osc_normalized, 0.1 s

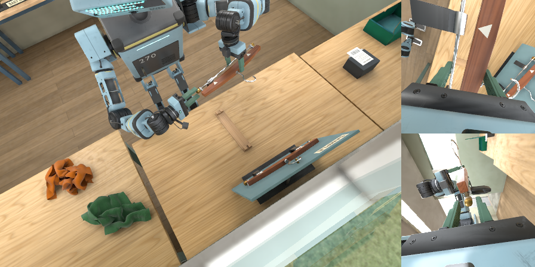R 488 49 283, -26 96 -1, 11 2 -99, 35. L 458 266 293, 21 5 -98, 94 27 21, 68. Base. Camera 1051 -110 1074, -43 10 -90, 46 88 -12

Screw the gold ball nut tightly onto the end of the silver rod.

[-0.007, 0.023, -0.002, 0.014, -0.046, 0.006, 0.37, 0.000, 0.000, 0.000, 0.000, 0.000, 0.000, 0.49, 0.000, 0.000, 0.000]
